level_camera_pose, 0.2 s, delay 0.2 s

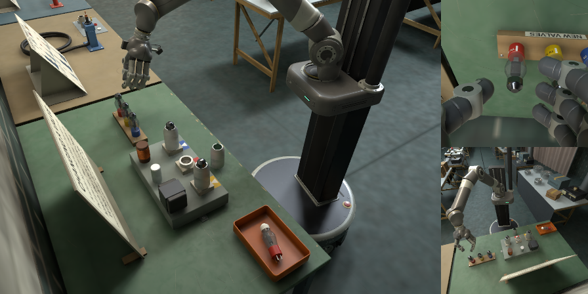R -349 711 1169, -37 91 -20, 53 2 -85, 46, tips 0 -35 176, 30 33 178, 0 34 178, -30 33 178. Base. Camera 880, 1 67 74, 100 -1 0
R413678542463591480553502415046t500500500i500500500m500500500r500500500 B500500500

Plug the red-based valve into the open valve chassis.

R412679542463591480553503415046m500501500
